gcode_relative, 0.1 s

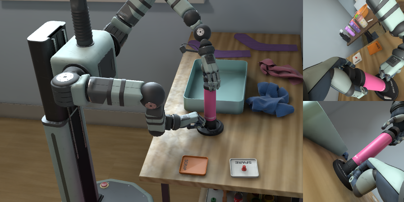R 474 104 18, 55 32 -77, 67 38 64, 0, tips 18 37 67, 15 39 104, 5 37 62, -9 34 56. L 497 124 215, 0 -1 -100, -55 84 -1, 60, tips 12 -3 104, 18 -75 105, 3 -75 105, -10 -75 102. Base. Camera 831 -1401 1158, -30 79 -54, 95 31 -7

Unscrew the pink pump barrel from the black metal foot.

T2 G91 G1 X0.0 Y0.0 Z0.0 A0.0 B-0.3 C-11.1 S60.0
